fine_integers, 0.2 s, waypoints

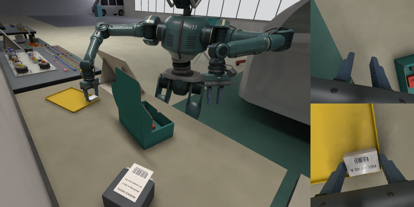R 399 -482 28, 0 -1 -100, -98 19 0, 65. L 482 244 203, 20 12 -97, 46 -89 -2, 32. Base. Camera 1157 215 554, -81 -28 -51, -35 94 3
39942,-48249,2793,19956,-24143,83,6482,48225,24388,20254,-29660,-7134,-3512,3150,0,0,0

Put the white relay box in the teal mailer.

39939,-48247,2815,19952,-24153,95,5616,48205,24379,20276,-29660,-7134,-3513,3150,1,16,-1
